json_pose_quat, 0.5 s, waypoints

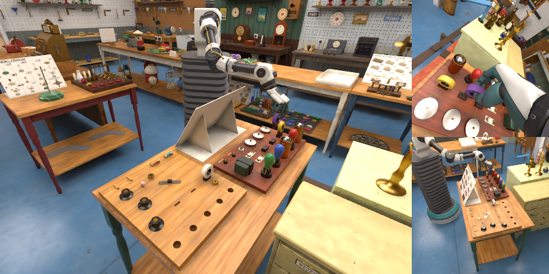R 435 -694 158, 0 0 -100, 87 -50 0, 13, tips 15 31 124, 23 59 125, 6 59 126, -10 43 56, -22 42 51. Base. Camera 216 -1691 597, -12 85 -51, 99 15 1
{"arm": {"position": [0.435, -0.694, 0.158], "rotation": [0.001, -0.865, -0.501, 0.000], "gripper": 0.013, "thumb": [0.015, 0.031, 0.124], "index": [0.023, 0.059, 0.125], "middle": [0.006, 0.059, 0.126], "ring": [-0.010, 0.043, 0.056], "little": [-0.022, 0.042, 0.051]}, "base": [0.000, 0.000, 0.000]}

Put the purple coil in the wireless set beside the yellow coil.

{"arm": {"position": [0.439, -0.702, 0.110], "rotation": [0.002, -0.862, -0.507, 0.000], "gripper": 0.000, "thumb": [0.016, 0.046, 0.119], "index": [0.022, 0.052, 0.123], "middle": [0.006, 0.051, 0.122], "ring": [-0.011, 0.043, 0.056], "little": [-0.021, 0.042, 0.052]}}
